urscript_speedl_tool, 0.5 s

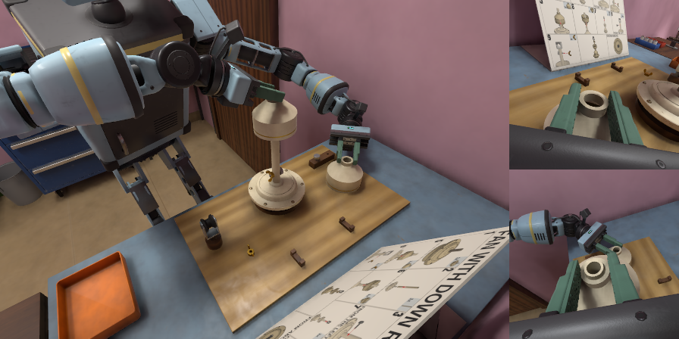R 21 240 513, 79 47 40, 46 0 -89, 32. L 226 477 563, -29 13 -95, -96 0 29, 32. Base. Camera 575, -5 66 75, 100 7 0

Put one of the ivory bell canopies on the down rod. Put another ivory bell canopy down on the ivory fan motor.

speedl(in_tool([-0.015, 0.001, 0.008, 0.00, 0.00, 0.00]), a=5) # right
rq_move(255) # right
speedl(in_tool([0.000, 0.000, 0.000, 0.00, 0.00, 0.00]), a=5) # left
rq_move(254) # left
set_base([0.000, 0.000, 0.000])
